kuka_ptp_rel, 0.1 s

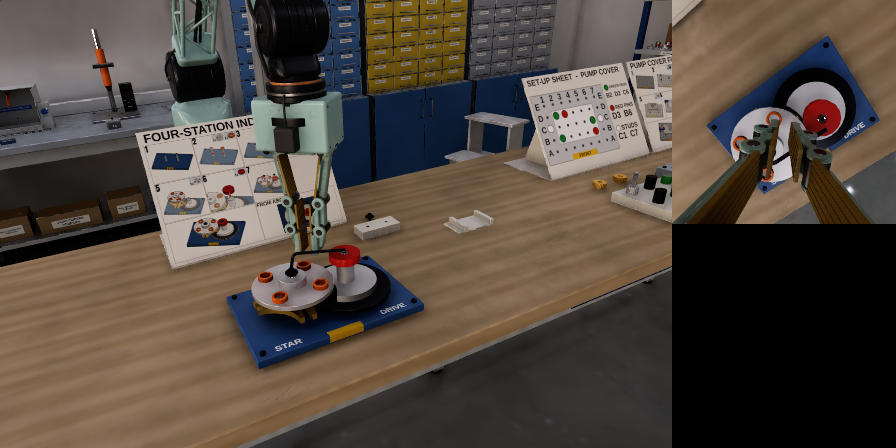R joints -3 38 104 -1 38 46, 789 39 130, 0 -1 -100, 67 74 -1, 16. Torso joints 100. Camera 1469 -189 494, -84 34 -43, 41 91 -6

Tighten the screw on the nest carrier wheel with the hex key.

PTP_REL {A1 0.57, A2 1.09, A3 -2.55, A4 0.06, A5 1.46, A6 -0.61}
GRIP(16.0)
